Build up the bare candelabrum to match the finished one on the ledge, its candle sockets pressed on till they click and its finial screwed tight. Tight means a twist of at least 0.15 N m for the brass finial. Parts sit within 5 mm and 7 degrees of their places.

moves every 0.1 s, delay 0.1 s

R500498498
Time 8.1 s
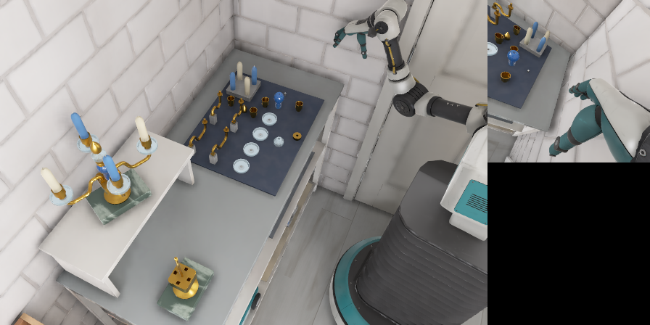C554 R594761562500600500418500557096t515488623i521606624m504606625r487607622l472604602e644775513

hold
Ri501500500r500489501l500498501
Ri502500500m501500500r500458494l502476507
Rm502500500r502436467l506446496
Rm502500500r503449447l507439468
Ri501500500r502476456l505460455
Rl501489465
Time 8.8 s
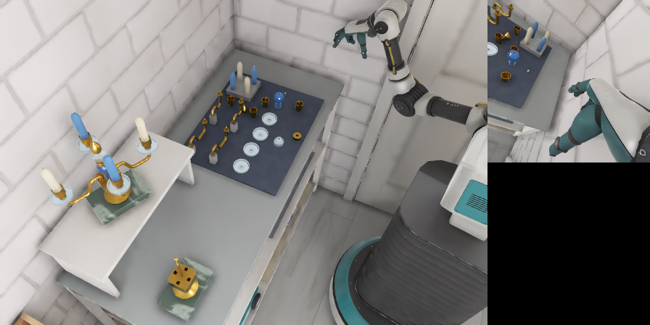C554 R594761562500600500418500558096t515488623i523606624m506606625r489543591l477550598e644775513

Rl500501483
Rr500500498l500501494
R501496499r500501496l501500497
R501491499e502493500
R501484498r500500498e503486499
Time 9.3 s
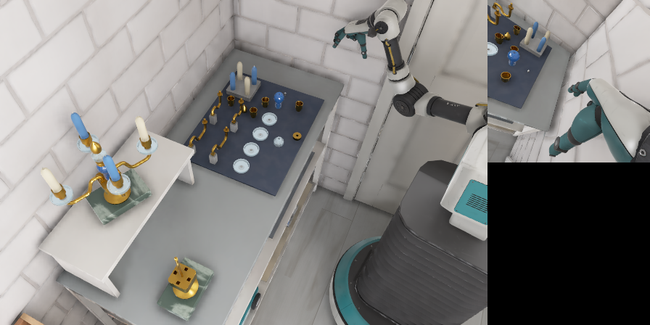C554 R594761562500600500418500557096t515488623i524605624m506606625r490540569l478539561e644775513

R501478497r500500499e503479497
R501475497e502475497
R500471498e501472498
R499473499e501473498
R500476499e503476498
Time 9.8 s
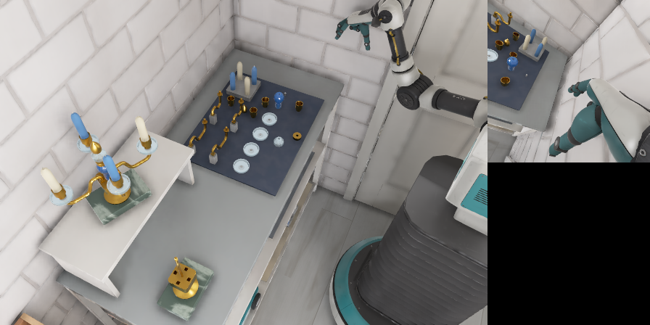C554 R595750562500600500418500557096t515488623i524605624m506606625r490540566l479539560e644764512

R500478499501500500500e504478498
R500478499e503478498
R500477499e503477499
R500477498e503476499
R500477498e503476499
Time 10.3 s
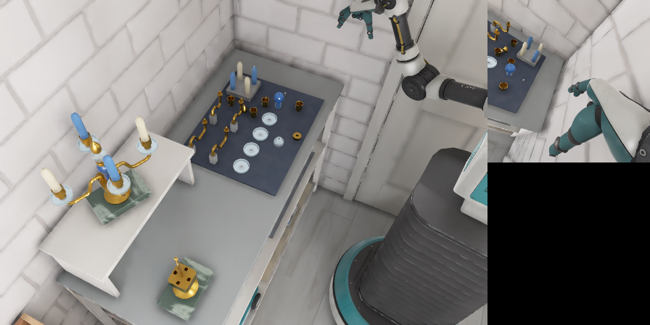C554 R595738562500600500418500557096t515488623i524605624m506606625r490540566l479539560e645751510

R500478498e503477499
R500479498e503478499
R500478498e502478499
R500477499e502477500
R500478499e502478500
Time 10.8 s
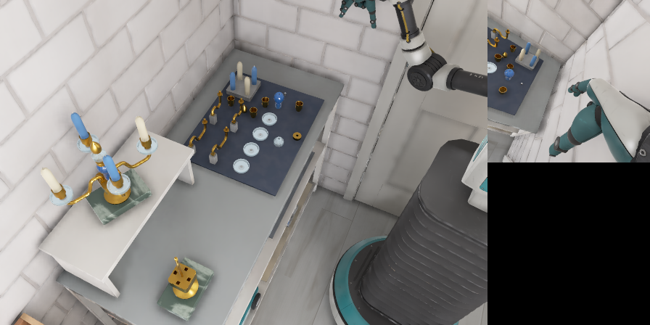C554 R595727562500600500418500557096t515488623i524605624m506606625r490540566l479539560e645738509

R500479498e502478500
R500480498e502479500
R500482498e503481500
R500487498e503486500
hold
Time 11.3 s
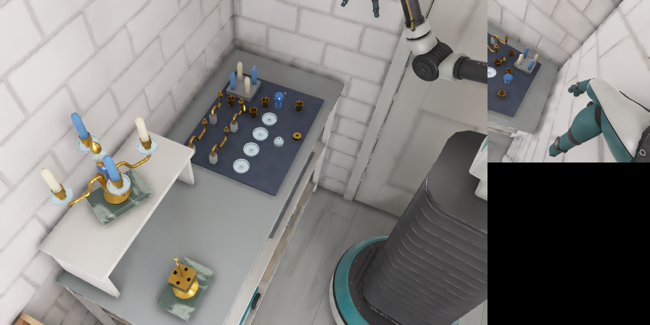C554 R594716562500600500418500557096t515488623i524605624m506606625r490540566l479539560e646727508

R500498499499500500500
hold
hold
hold
R500487495502501502500
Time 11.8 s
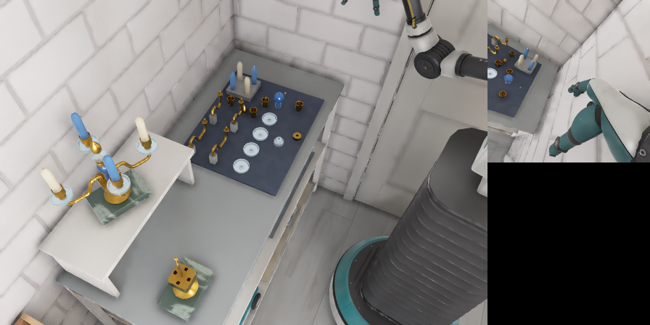C554 R594715563500600499418500557096t515488623i524605624m506606625r490540566l479539560e646726508

R501480492503502504500
R508487487503506506500
R517501483501510508500
R524517480499512507500
R527526479498511504500
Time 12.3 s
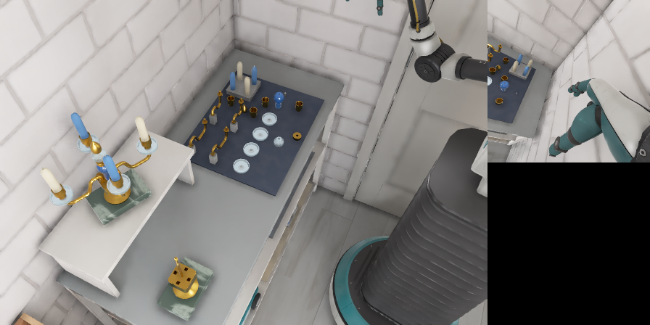C554 R596711559493600503422493562096t515488623i524605624m506606625r490540566l479539560e649730507

R527531477497510503500
R526531475497508502500
R525528473497507501500
R523525473497506500500
R519520477498504500500
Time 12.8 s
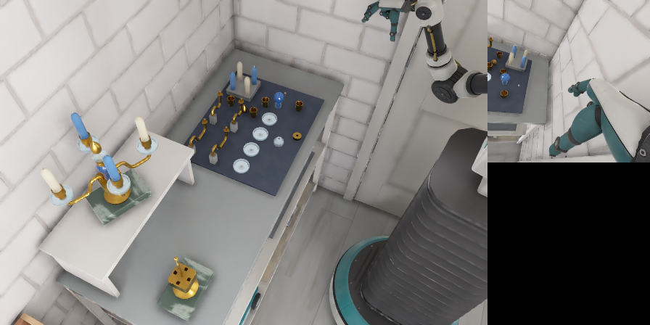C554 R611728547486599501437490577096t515488623i524605624m506606625r490540566l479539560e668749502

R514514482498502500500
R508506490
hold
R499498498
hold
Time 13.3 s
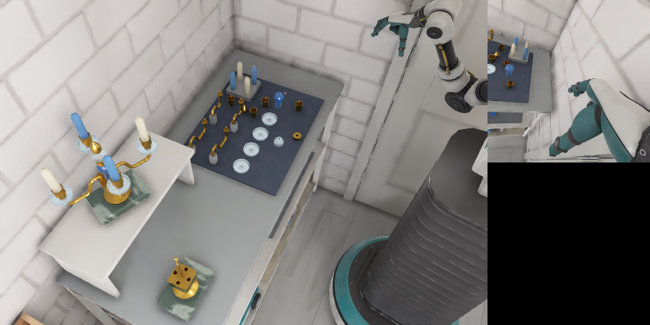C554 R618735539485599499440492580096t515488623i524605624m506606625r490540566l479539560e678755499

hold
B501500505
B503500515
B505500526
B507501536
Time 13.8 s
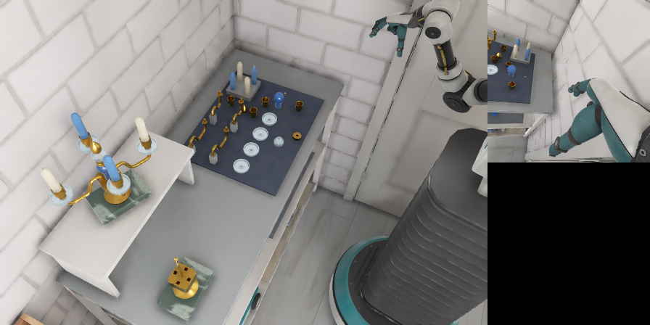C554 R615735538486599499438492578096t515488623i524605624m506606625r490540566l479539560e676755499

B510501546
B512501555
B513501563
B514501569
B515501575
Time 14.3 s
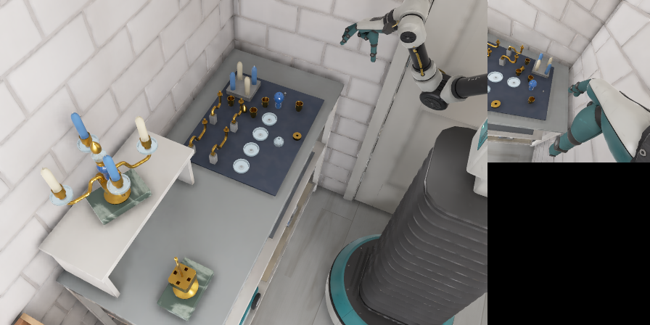C554 R588735530486599496425492566096t515488623i524605624m506606625r490540566l479539560e655755502

B516502578
B516502580
B516502580
R500498498 B516502581
B516502576
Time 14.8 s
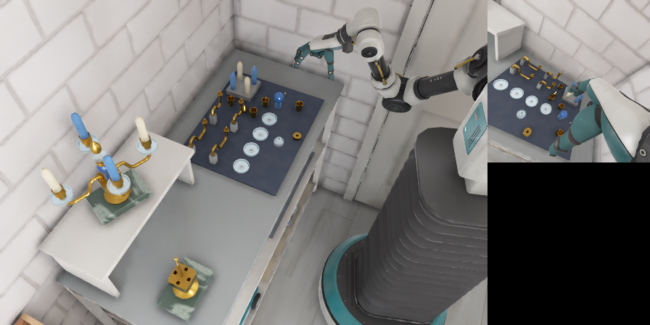C554 R549735505488599492409492541096t515488623i524605624m506606625r490540566l479539560e621755498

B515501573
B514501568
B512501561
B511501553
B509501545
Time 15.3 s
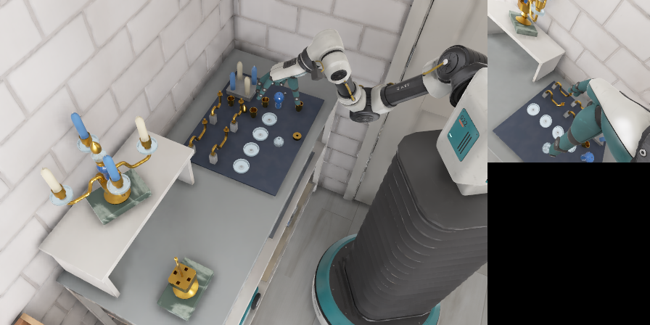C554 R521735474491599490402492516096t515488623i524605624m506606625r490540566l479539560e593755486

B507501534
B505500525
B503500514
hold
hold
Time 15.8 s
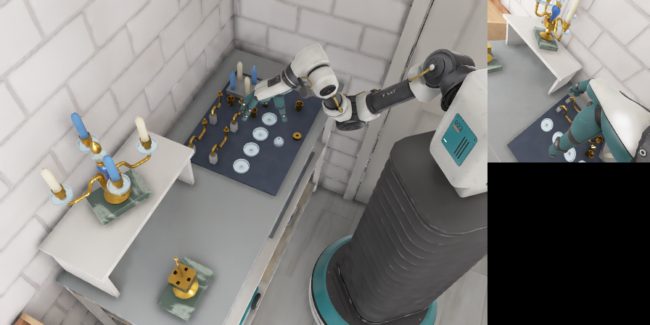C554 R511735458492599489400492505096t515488623i524605624m506606625r490540566l479539560e581755479

hold
hold
hold
R490504500499502500500t500504501i500494501m500495500
R479511503497504499500t500512501i500485501m500488500
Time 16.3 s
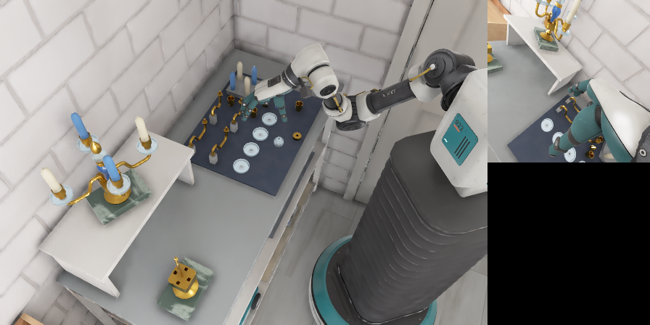C554 R512735458492599488400492505096t515488623i524605624m506606625r490540566l479539560e581755478

R468518507496507499500t500511501i500486501m500488500
R462524510495509499500t500513500i500489500m500488500
R459530512495510499500t500512500i500489500m500488500
R460533515495510500500t500513500i500489500m500488500
R463536517496510500500t500513500i500489500m500488500
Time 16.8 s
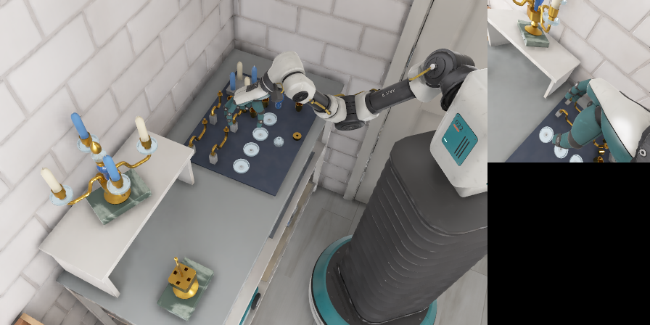C554 R497744462493598483401495516072t515502624i524589626m506591625r490540566l479539560e580754478

R468538518497510500500t500511500i500488500m500488500
R471541519497510500500t500510500i500488500m500488500
R474543520498510501500t500509500i500492500m500488500
R478544521499509501500t500509500i500494500m500495500
R483546520499508500500t500503500m500495500
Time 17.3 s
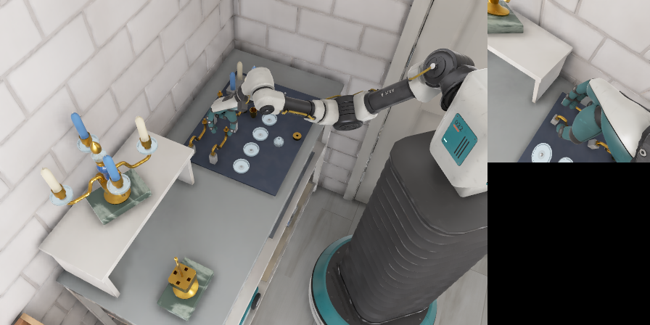C554 R477767472490597477406499534033t515521624i524569626m506570625r490540566l479539560e579753477

R488542517499507500500t500503500
R494535513500505501500t500502499i500497499m500498499l500500499
R498525507t501511497i499494498m500495498r500500498l500500498
R501516502t500503499i500498499m500498499r500500499l500500499
R501506500500501500500t500507498i500497499m500496499r500501498l500500499
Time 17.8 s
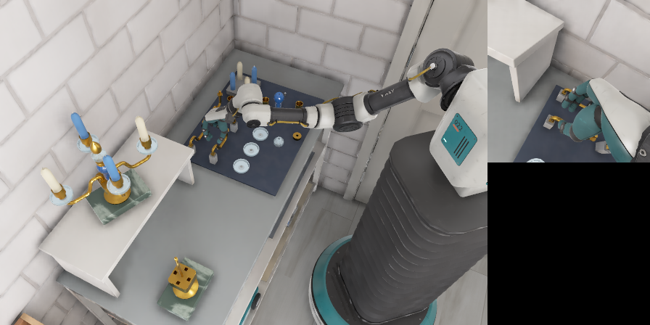C554 R471788480489597477410500543020t515529623i523563625m506565625r490540566l479539559e578753476

Rt501510497i499496499m500495498r500500497l501500497
Ri499495499m500495498r500500497
Rt499493503i501505502m500504502r500500502l500500502
Ri501507502r500500502l500500503
Rr500500502
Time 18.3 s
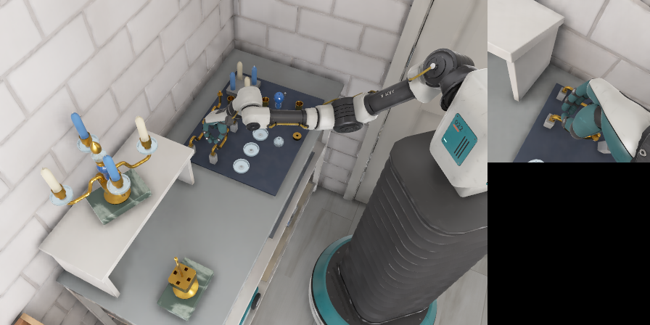C554 R471790480488597477410500544005t516539621i523559624m506559623r490540563l479539557e578754476

R502497499r500500501
R502496498
hold
hold
R501504498
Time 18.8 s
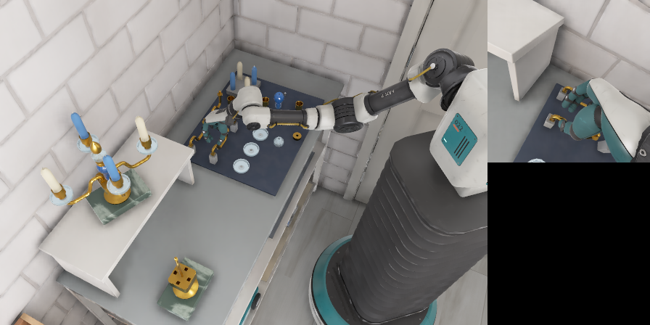C554 R471789480488597477410500544021t515528625i524565625m506565625r490540566l479539559e579754476

R501510498501500499500
R501516498
R500517497
R501514498
R501507499
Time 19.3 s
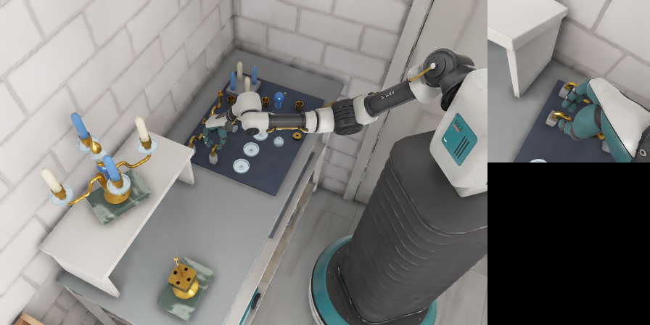C554 R471796480490597477410501544021t515528625i524565625m506565625r490540566l479539559e578754473

hold
hold
hold
Rt500507500i500495500m500495500
R501498499
Rt500507500i500494500m500495500
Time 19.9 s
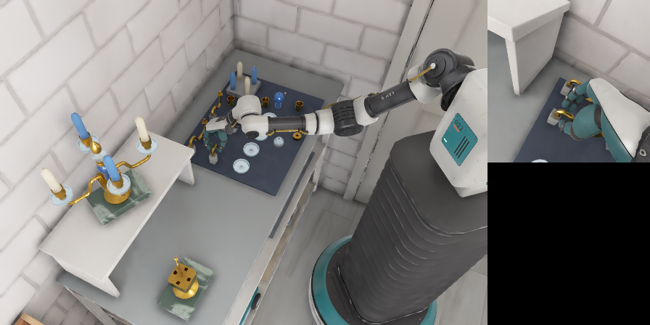C554 R470798479489597478410500544019t515530625i524564626m506564625r490540566l479539559e578754473

Rt500506500i500494500m500495500
Rt500506500i500494500m500495500
Rt500501500i500499500m500497500
Rt501509497i499496498m500497498r500500499
Rt502517493i498492497m500493496r500500497l500500497
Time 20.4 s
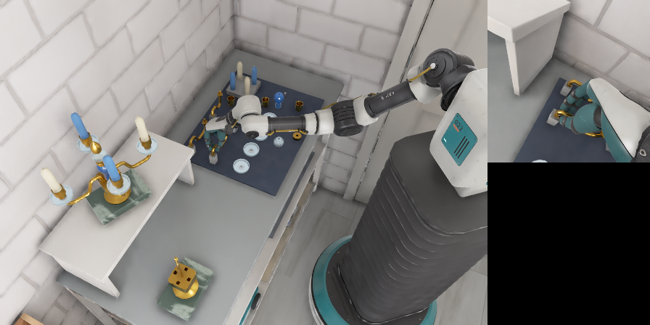C554 R470798479489597478410500544007t515536626i524558626m506558626r490540566l479539559e578754473

Rt503523490i498489495m500490494l501500497
Rr500500497
Ri498488495m499489495r500500497l501501498
Ri498488496l501501498
Rr500500497l500500498
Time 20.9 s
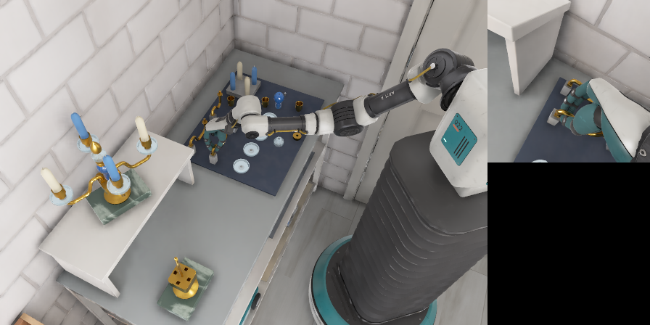C554 R470799479489597478410500544004t515538624i524558625m507557625r490540561l479540556e578754473

Rr500500497l500500498
hold
R502495499r500501498l500501498
R502491499
R501483499
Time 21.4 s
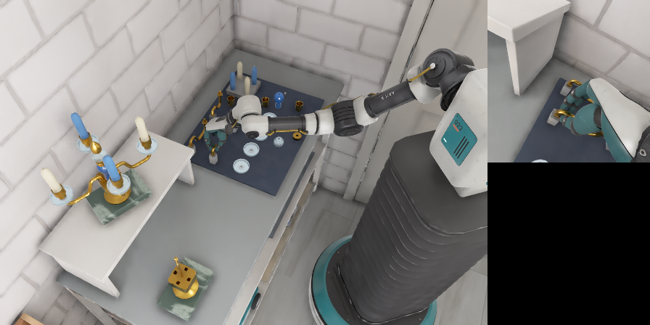C554 R470798479489597478410500544004t515538624i524557626m507557625r490540558l479540553e579754473

R501475499r500501499l500501499
R502465495
R503459488501501499500
R504459478502503498500r499501499
R505463467503506498500
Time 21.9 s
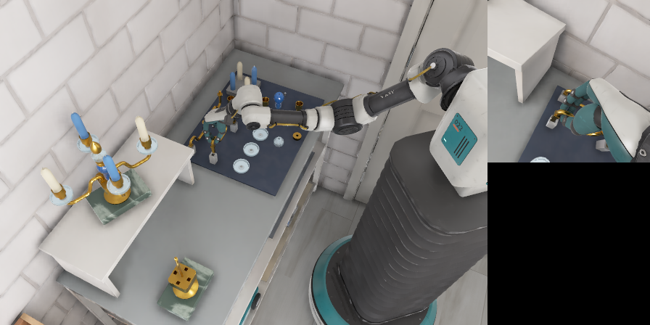C554 R471783476489597479411500545004t515538624i524557625m507558626r490542557l478541552e578753474

R506469461504508499500
R507473460504509500500
R508477465503509500500
R507481472503508500500
R505488482502505500500
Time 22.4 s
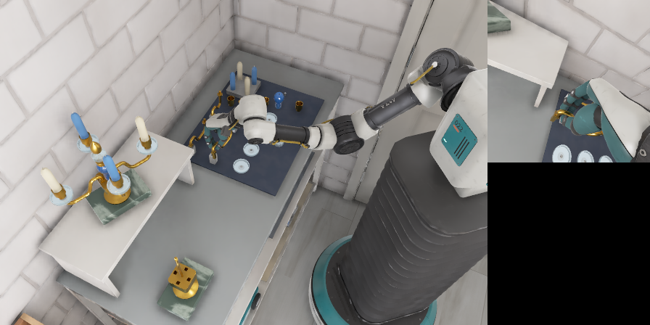C554 R474769458488598486419498558004t515538624i524557625m507558626r490542556l478542551e574753455

R503493491
hold
hold
B501501501
B506505507
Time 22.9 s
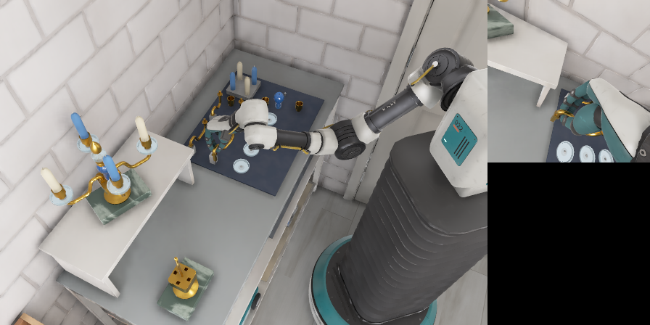C554 R475767455487598487420497561004t515538624i524557625m507558626r490542556l478542551e574753450

B514513519
R499499496 B523522532
B532530543
B537534549
B538536552
